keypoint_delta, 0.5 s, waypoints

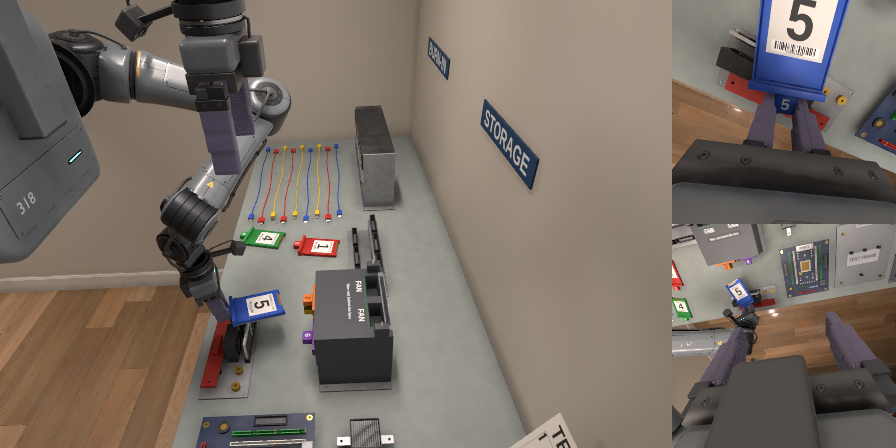R -127 209 466, 0 100 0, 2 0 -100, 94. L -277 683 654, 17 98 4, 30 -1 -95, 23. Base. Camera 806, -2 58 82, 100 4 0

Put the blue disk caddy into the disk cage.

R500500500500500500500501500 L545501449497499501520497487 B500500500
